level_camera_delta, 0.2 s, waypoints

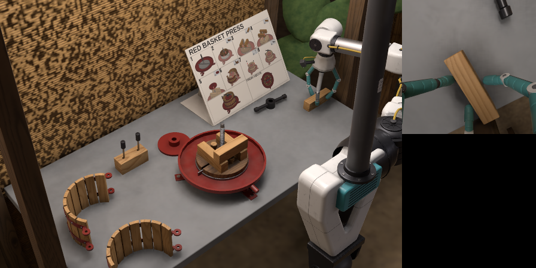R 430 1387 1768, 0 100 0, 34 0 94, 52, tips 0 -33 199, 28 16 199, -28 16 199. Base. Camera 1422, -1 66 75, 100 1 0

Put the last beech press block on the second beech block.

R500501500499499500500t500501500i500500500m501500500 B500500500
